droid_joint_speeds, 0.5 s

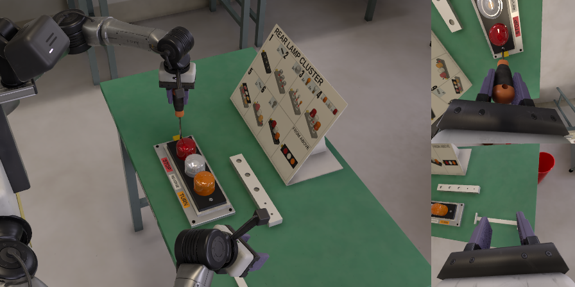R joints 61 73 -48 129 -117 70 41, 499 -328 1062, 70 16 -69, 23 -97 0, 48. L joints 95 42 -85 95 -86 98 -65, 556 222 1037, 0 0 -100, -88 47 0, 31. Torso joints 278. Base. Camera 171 -854 1979, 30 65 -70, 91 -41 1

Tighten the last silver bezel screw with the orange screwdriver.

[-0.01, 0.00, 0.00, 0.00, 0.00, -0.01, 0.00, 0.48, 0.02, 0.00, -0.03, 0.00, 0.02, -0.02, 2.05, 1.00, 0.002, 0.000, 0.000, 0.000]
